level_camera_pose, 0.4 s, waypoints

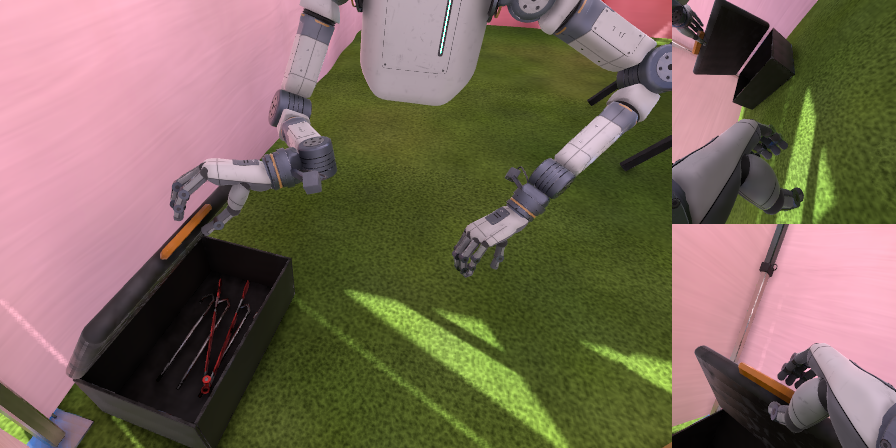R -220 400 452, -62 68 -40, -74 -67 0, 32, tips 15 23 124, 21 70 125, 4 70 125, -12 71 121, -28 72 110. L 310 603 544, 2 97 -26, 100 1 9, 57, tips 15 -10 124, 21 -83 125, 4 -83 126, -12 -83 122, -28 -85 109. Camera 760, 1 67 74, 100 -1 0
R445600363438568460426433500032t500500500i500500500m500500500r500500500l500500500 L577651386502597474600501509057t500500500i500500500m500500500r500500500l500500500

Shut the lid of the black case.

R459617358440564453437425479032r500500499
